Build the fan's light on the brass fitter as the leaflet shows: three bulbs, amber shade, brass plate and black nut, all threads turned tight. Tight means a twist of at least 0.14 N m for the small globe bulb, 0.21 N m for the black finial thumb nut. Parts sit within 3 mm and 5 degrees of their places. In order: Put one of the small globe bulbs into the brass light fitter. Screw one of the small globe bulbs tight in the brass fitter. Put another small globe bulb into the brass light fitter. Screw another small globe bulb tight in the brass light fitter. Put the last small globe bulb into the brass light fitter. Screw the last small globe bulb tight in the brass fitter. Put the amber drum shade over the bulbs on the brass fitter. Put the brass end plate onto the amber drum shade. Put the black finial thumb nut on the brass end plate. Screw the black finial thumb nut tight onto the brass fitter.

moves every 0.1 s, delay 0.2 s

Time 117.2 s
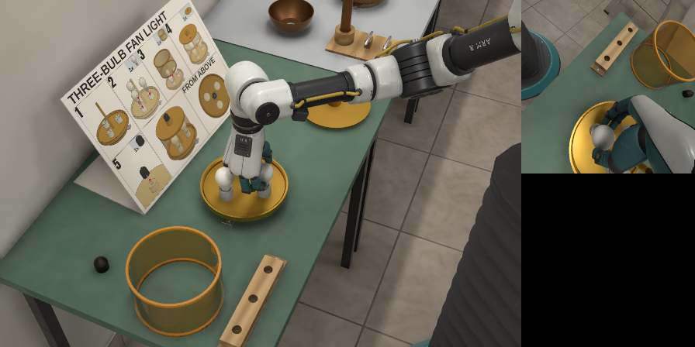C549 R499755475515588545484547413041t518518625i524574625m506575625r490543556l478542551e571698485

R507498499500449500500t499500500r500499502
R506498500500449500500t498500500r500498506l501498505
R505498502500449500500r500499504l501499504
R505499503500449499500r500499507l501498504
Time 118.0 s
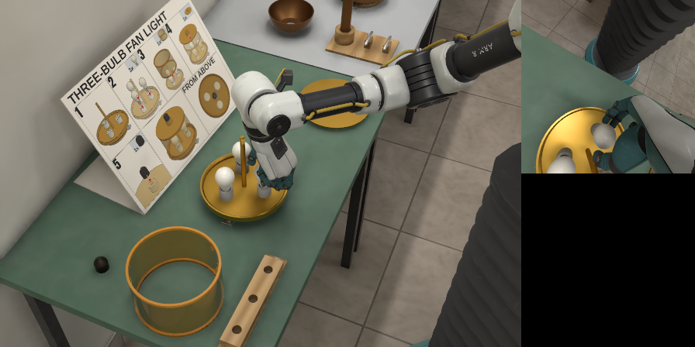C549 R500755476457588518585547476043t515517625i524575625m506576625r490540565l479538558e575701483

R501498504500452500500l500501501
R500498502500470500500
hold
R500498499501498500500
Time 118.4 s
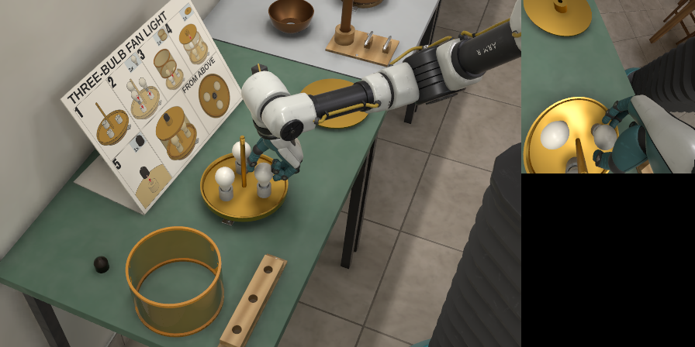C549 R500755477454588493585547523043t516518625i524575625m506576625r490540566l479539559e579701486

hold
hold
Rt499506500i500496500m500495500
hold
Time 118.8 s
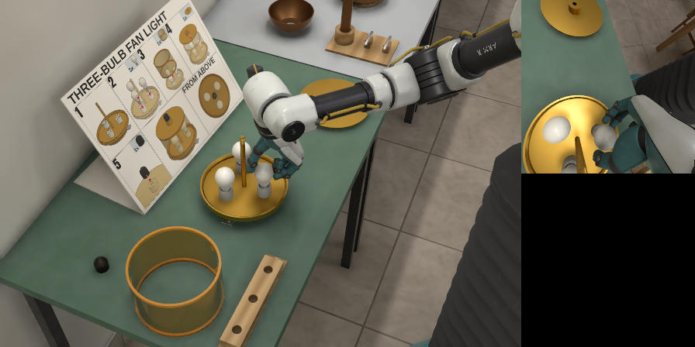C549 R500755477454588493585546525042t515518625i524575625m506576625r490540566l479539559e579702486

Rt500505500i500496500m500495500
Rt500500499i500496501m500501500
Rt500502499i499500500m500499499
R500499499500503500500t501511498i499497499m500495498r500500499l500500499
R500499497500521500500t501518496i499494498m500491497r500500497l500500497
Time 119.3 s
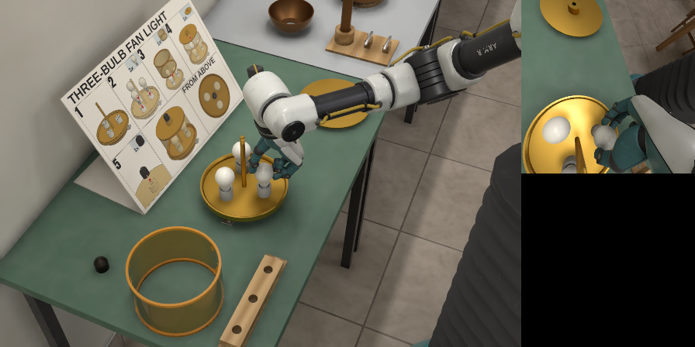C549 R500755477454588493585546525036t515521624i524571626m506574625r490540566l479539559e579702486

R500499495500540500500i499493499m500491498
R500499494500549500500r500500497l501501497
R499499494500550501500t502515497r500500497l501501498
R498499494500551501500i499492498r500500497l501501498
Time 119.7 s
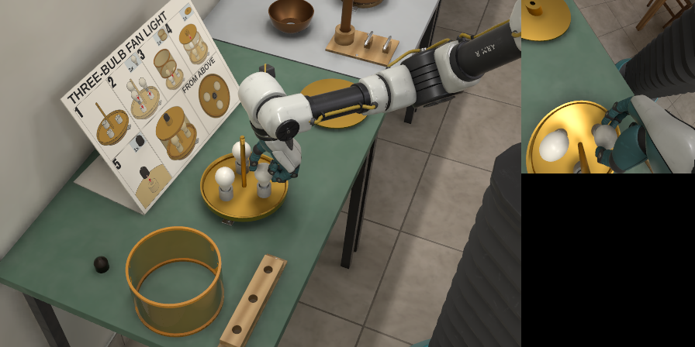C549 R500755476456588515587546483033t515524624i524572625m506573625r490540563l479539556e576702483

R497499494500551501500t502516496m500490497r500500497l500500498
R495499496500551500500t501515496m500491497r500500497l500500498
R495498497500550500500t500518495i499492498m499491497l500500498
R494498497500551501500t500520495i498490498m499490497r500501497l500501498
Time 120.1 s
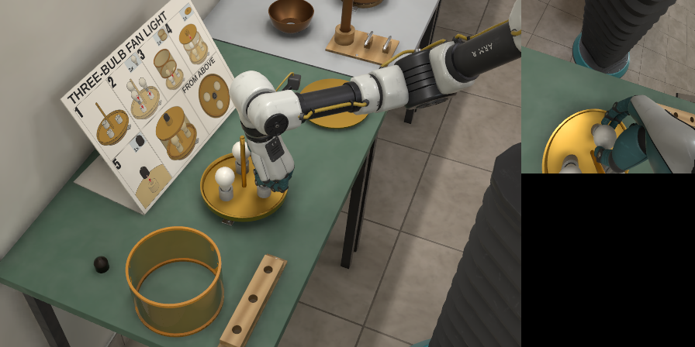C549 R500755476477588541553547429033t516523624i524571625m507572625r490540559l479540553e573701482

R494499498501551501500t500522494i498489498m499488497
R494498499501550501500t499522494m500489497
R494498500500547501500r499501499l500501499
R496498501500530501500
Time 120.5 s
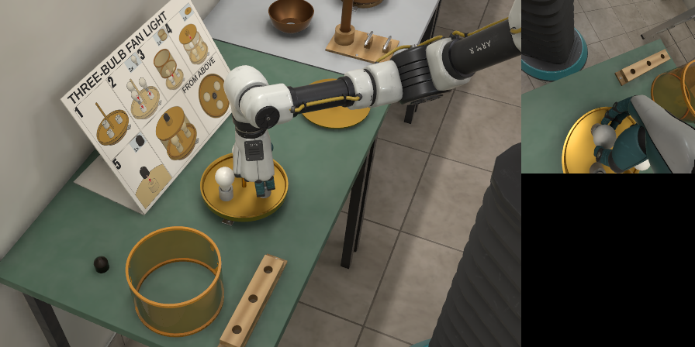C549 R500755475512588546490547413033t517523624i524571625m506571625r490541557l479541551e571699484

R497498500
R498498500501501501500
R498498499501500501500
hold
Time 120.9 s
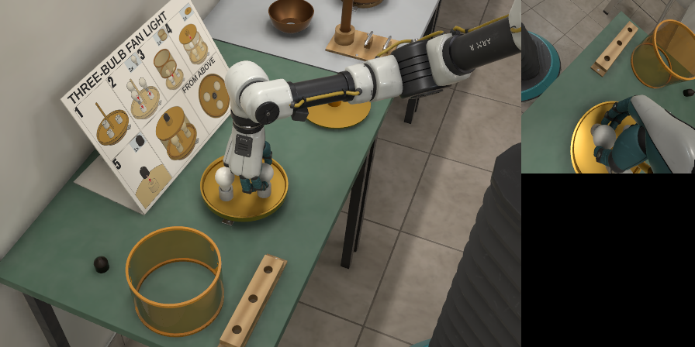C549 R499755475524588541467547418033t517523624i524571625m506571625r490542556l478542551e572698485

hold
Rt498518496i499493498m500493498r500501500
Rt499506499i500498499m500498499
Rt500499500i500501500m500501500r500499500
R499498500501496501500t500497500i500503500m500503500r500499500
R501498499500478500500t500496500i499505500m500505500
R505499499500460500500m500503500
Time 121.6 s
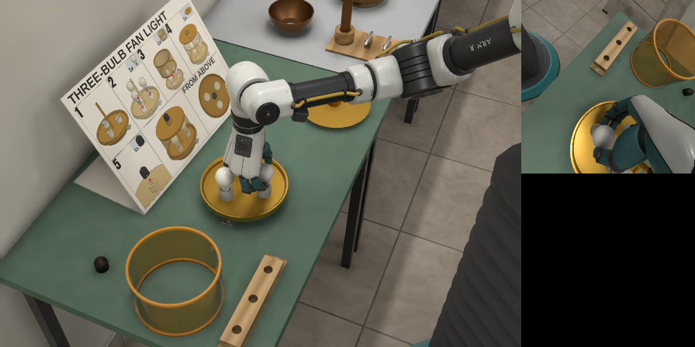C549 R499755475523588541467547418036t517521625i525572625m506572625r490542556l478542551e572698485

R506499499500451500500t500498500r500500501l500499501
R507498500500449500500t499499500r500498503
R506498500500449500500r500499505l500499504
R506498502500449500500t498500500l501497505
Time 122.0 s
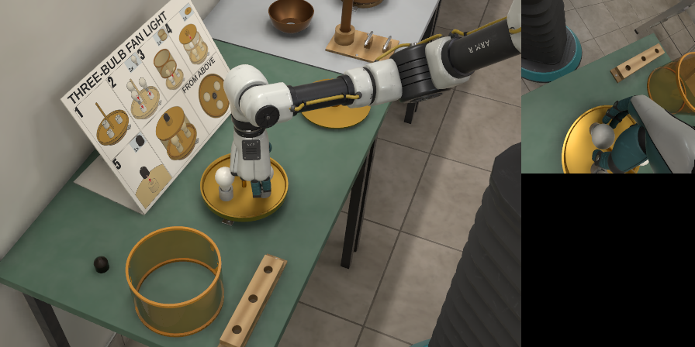C549 R499755475492588547524547415043t517517625i524576625m506575625r490541557l478541551e572700483

R505499502500450499500r500500503l501499506
R504499503501450499500r500500502
R503498503500449500500r500500502l500500503
R503498504500449500500r500500502
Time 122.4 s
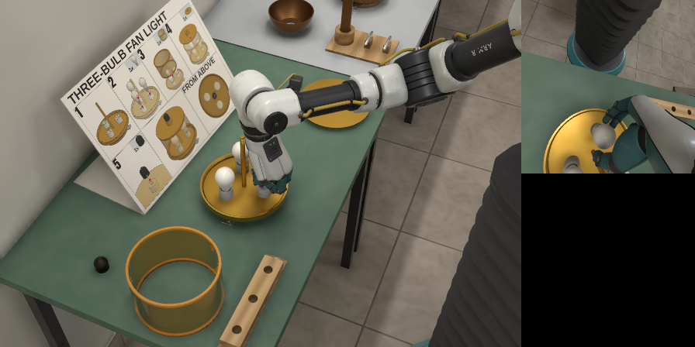C549 R500755476466588532571547447043t515517625i524576625m506575625r490540562l479539557e574701483

R501498504500450500500r500500502
R501499504500453499500r500500502
R500498502500470499500r500500502
R501499500500488500500
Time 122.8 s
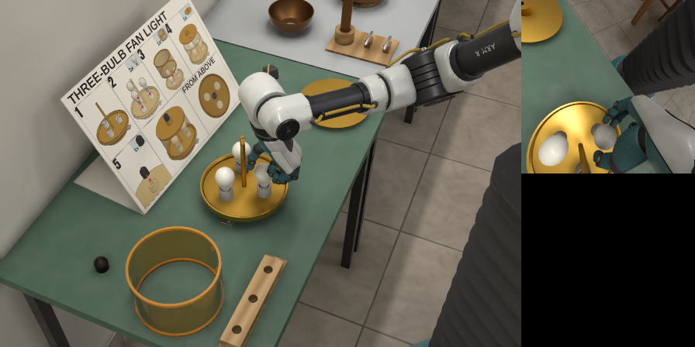C549 R500755477453588501588547508043t515517625i524576625m506575625r490540565l478539559e578701485

hold
hold
R500498499t500506500i500495500m500495500
hold
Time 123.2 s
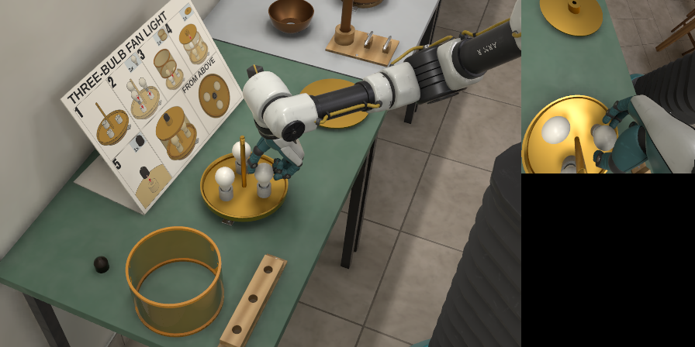C549 R500755477454588492585547524043t515517625i524576625m506575625r490540566l478539559e579701486

Rt500506500m500495500
Rt500500499i500496500m500501500
Ri500495500
R500498499501503500500t500506499i500499500m500497499
R500498497501521500500t501515497i499496499m500492498r500501498l501501498
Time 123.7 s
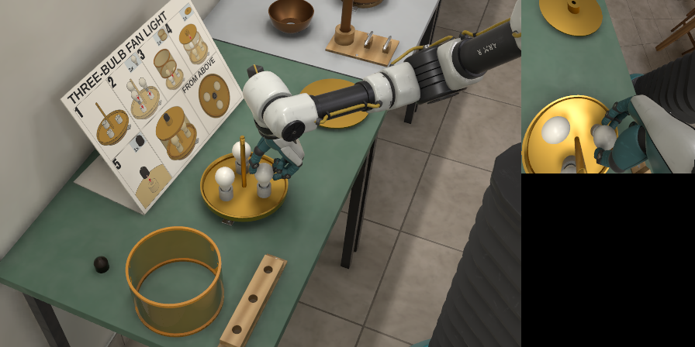C549 R500755477454588492585546524036t515521624i524571626m506574625r490540566l478539559e579701486

R500499495500540500500t502519496i499493498m500490497r500500497
R499499494500549500500t502516496r500500497l501501497
R498499494500550500500i499492498r500500497
R498499494500550501500t502517496m499489497r500500497l500500498
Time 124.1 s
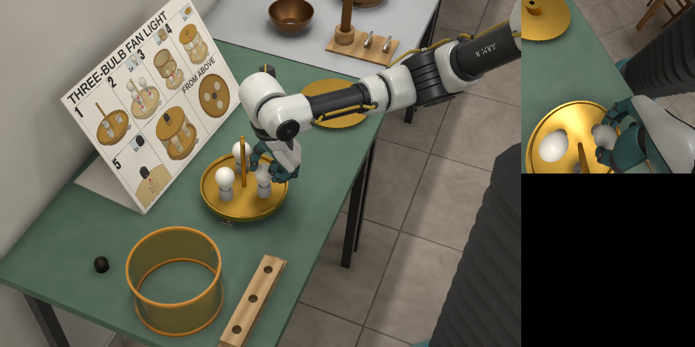C549 R500755476456588515587546483033t515524624i524571625m507573625r490540563l479540557e576702483

R497499495500551501500t502519496i498490498m499488497r500500497l500500498
R496499496500551501500t501521494i498489497r500500497l500500498
R495499497500551501500t501522494l500501498
R494499497500551500500m500488496r500501497l500501498
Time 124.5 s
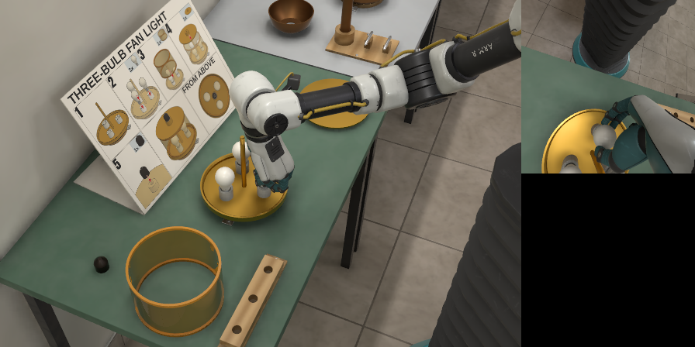C549 R500755476481588543545547424032t516524624i524571625m506572625r490540560l479540554e573701482

R494499498500551500500l500501498
R494499500501551501500
R494498500501547501500t500522494r500501499l500501499
R496498500500530501500
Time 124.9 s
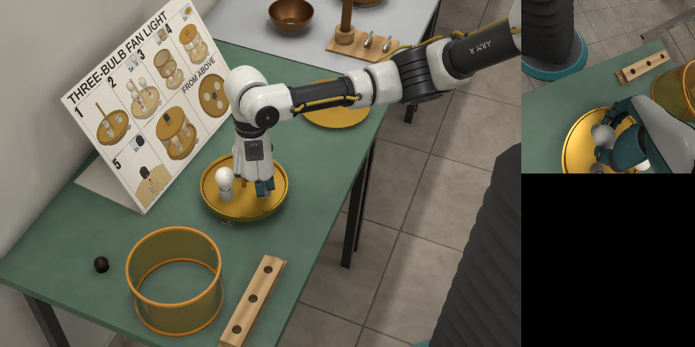C549 R500755476512588546490547412032t517524624i524571625m506572625r490541557l478541552e571699484

R497498500
Rt499523494r499501499
hold
Rt499517496i499492499m500492498
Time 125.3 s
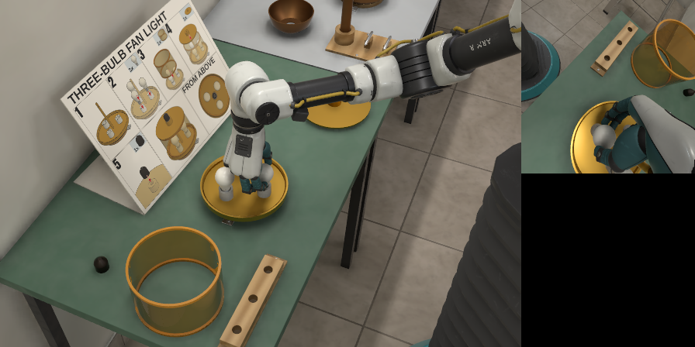C549 R499755476523588541467547418033t517523625i524571625m506572625r490542556l478542551e572698485

Rt500506499i500497500m500497500r501500500
Rt500499500i500501500m500501500
Rt500497500i500503500m500503500
R500499500501496500500t499497500i499504500m500504500
R503499499501479500500m500502500
R505499498500461500500m500501500
R506498498500452500500t499498500r499499502l500499501
